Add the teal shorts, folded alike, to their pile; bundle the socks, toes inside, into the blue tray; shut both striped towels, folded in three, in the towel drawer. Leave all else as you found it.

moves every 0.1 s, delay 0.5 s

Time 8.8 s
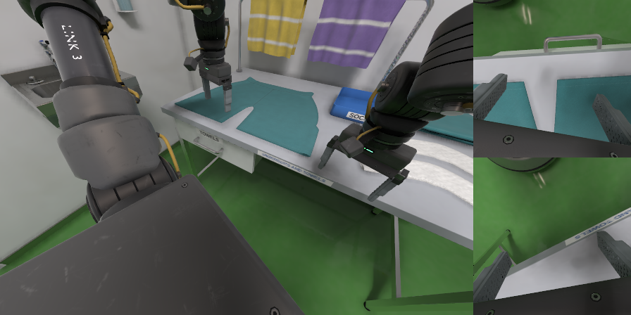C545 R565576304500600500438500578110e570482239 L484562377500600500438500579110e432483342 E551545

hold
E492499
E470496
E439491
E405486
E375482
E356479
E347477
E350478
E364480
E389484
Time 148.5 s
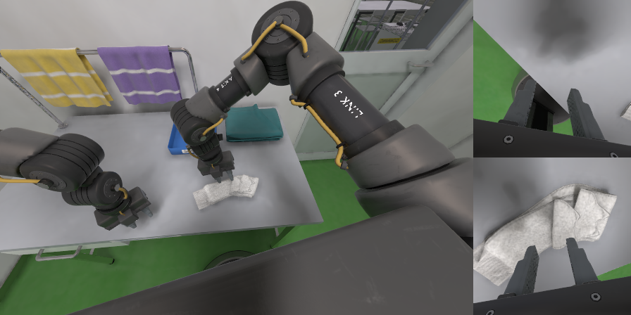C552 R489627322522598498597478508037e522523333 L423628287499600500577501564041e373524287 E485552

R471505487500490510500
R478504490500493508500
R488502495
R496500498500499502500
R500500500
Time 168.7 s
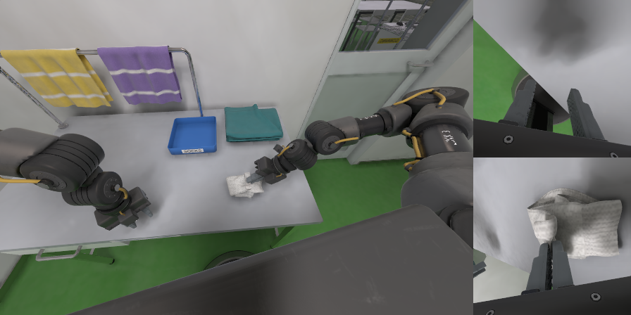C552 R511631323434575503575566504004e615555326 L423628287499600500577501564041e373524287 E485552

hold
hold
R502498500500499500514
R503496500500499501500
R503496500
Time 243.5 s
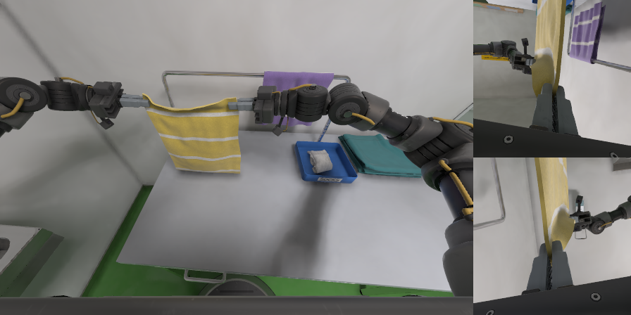C547 R494558354404515525477514404003e617560309 L434558358598515510492486599003e354560285 E500547

R498526474500496498500 L498525474499504501500
R499526474500497498500 L498525474500503501500
R499525474500497498500 L498525474500503502500
R499525474499497499500 L498525473500503502500
R498525474499497499500 L499525474
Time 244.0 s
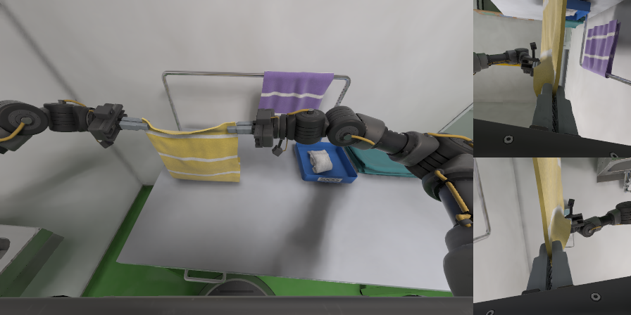C547 R493569342403517520482513403003e619565307 L433569347599517504498486599003e351564278 E500547

R498525474500498498500 L499525474500502502500
R498526474500498498500e502514493 L498526474500502502500e493496482
R499525474500498498500e502514493 L498525474500503502500e495495484
R499525474500497499500e501516492 L498525474
R499526474500497499500e500519491 L498526475500502502500
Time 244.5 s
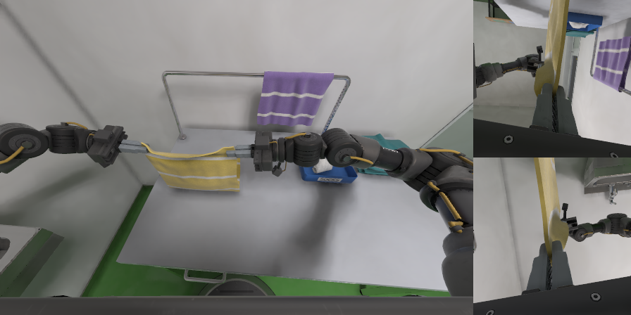C547 R492583328403519515487513402003e621574303 L432583333598519499503486599003e346566267 E500547

R498526474e500518491 L498526475500502502500
R498526475500498498500e499519491 L498526475500503501500
R498525475e499519490 L499525474500503501500
R499526475499498499500 L499526475
R499525476499498499500 L498525475500502501500
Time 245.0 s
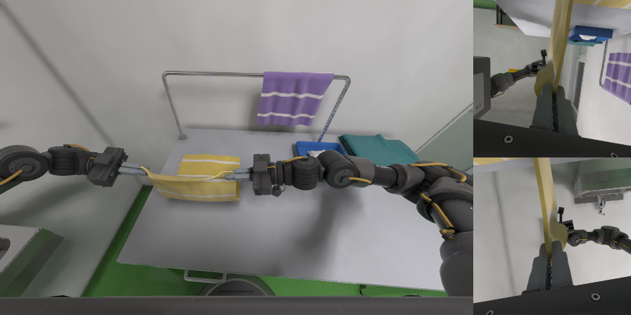C547 R491594317403522512491514401003e621581300 L431594322598521497506486599003e343565260 E500547

R499521480500498499500 L498521480500502501500
R499514486 L499514486
R500508493 L500508493
L500503498
hold
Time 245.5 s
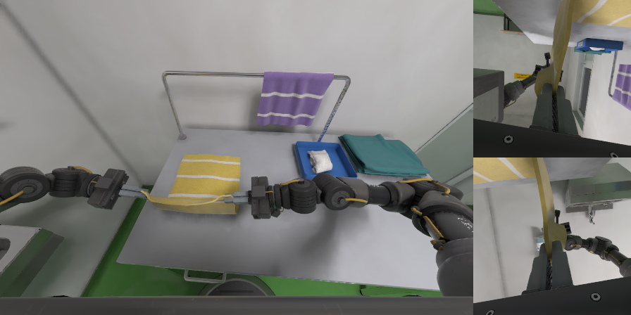C547 R490607305403524509494513401003e621590295 L430607310597523493510486599003e342565254 E500547

hold
hold
hold
hold
L500500501
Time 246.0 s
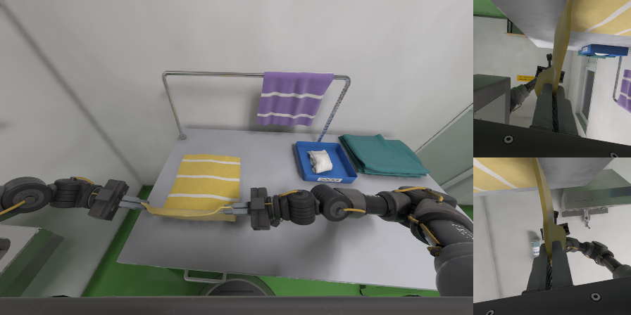C547 R490612300403524508495513401003e620596291 L430612305597524492511486598003e341565252 E500547

hold
hold
R500500500
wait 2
R502502502496500500500 L501502502496499501500
R504504505492501500500 L501503504492498502500
R505506508488503499500 L501505507488497503500
R505507510485504499500 L500506510486497503500
R506508511484504499500 L500508511484496503500
R506508512483504499500 L500508512483495504500
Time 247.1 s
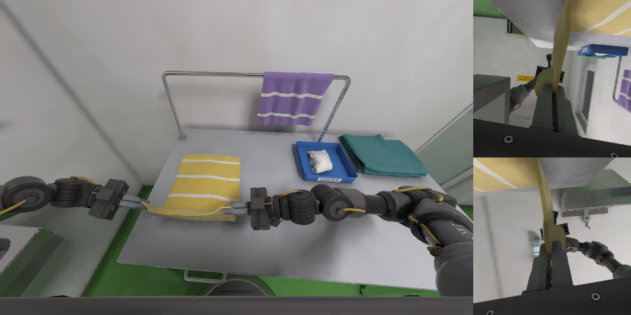C547 R490612300403524508495513401003e620596291 L430613305597524492511486598003e341565252 E500547

R506509513483505498500 L501509513483495505500
R505509513483505497500 L500509513484495505500
R504510515484506496500 L500511514484494506500
R503511516484506496500 L499511515484494506500
R503512516483506496500e497493508 L499511516484494507500
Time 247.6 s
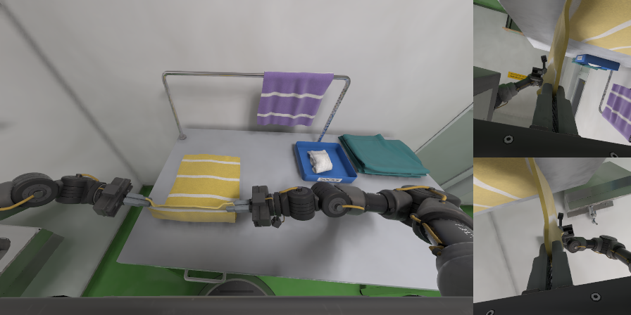C547 R492616305404526507490491401003e622594291 L430616309596526492506509599003e343569256 E500547

R502511516483506496500e496493509 L499512516484494507500
R502511516484506496500e495493509 L499512516484494506500
R502512516484506496500 L499513516484494506500
R502513517484506496500 L499512516484494507500
R502513517483506495500 L500512517485493507500
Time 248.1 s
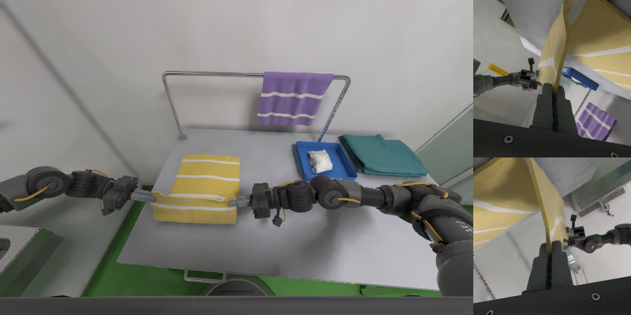C547 R493620311406532508480465409003e620592294 L431620316594532493495535593003e346573262 E500547

R503512517484507495500 L499512517485492507500
R503512517485508494500 L500513517486492507500
R503513517485508494500 L500513517486492508500
R502513518485508495500 L500513518486492508500
R503514519484508495500 L499514519485492508500
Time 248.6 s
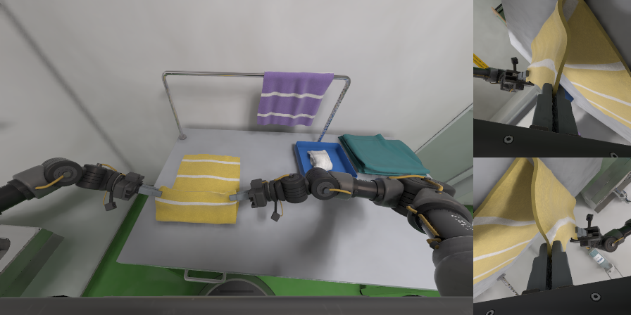C547 R494626319408539507469443424003e617590298 L431626324591540492482558580003e350576270 E500547

R503515520485508494500 L500515520485492507500
R503516521486508494500 L500517521487492508500
R503518522487508494500 L500518521488493508500
R502516519490506495500 L500516519491494506500
R502512515493505496500e491496507 L500512514493495504500
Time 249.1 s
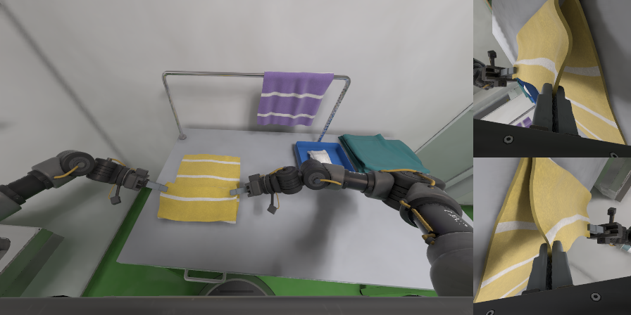C547 R494632327412547507457429443003e614589301 L432632332588548493466570563003e354579277 E500547

R502507508 L499507507497497503500
hold
hold
L499499500
hold
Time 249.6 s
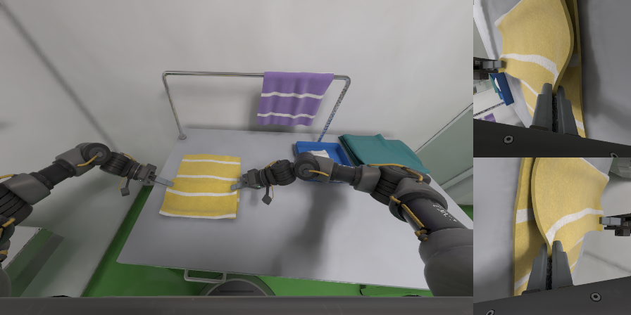C547 R495639336417555506446423466003e608589305 L433639341583556493452577542003e362581287 E500547

R501500501500500500515 L499499500500500500515
hold
hold
L500500500
hold
